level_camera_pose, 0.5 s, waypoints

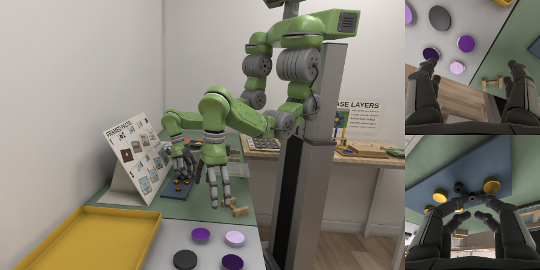R -43 444 987, 33 92 -22, 56 0 83, 12, tips 18 -14 146, 18 14 146, -18 11 145, -18 -11 145. L 38 339 656, 0 100 0, -32 0 95, 126, tips 18 74 147, 18 -74 147, -18 -74 147, -18 74 147. Base. Camera 478, 1 26 97, 100 -4 0
R489611497533592478556500583012t500500500i500500500m500500500r500500500 L509585414500600500468500595126t500500500i500500500m500500500r500500500 B500500500

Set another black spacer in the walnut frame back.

R489601498532592478559499581000t500503499i500496498r500501499
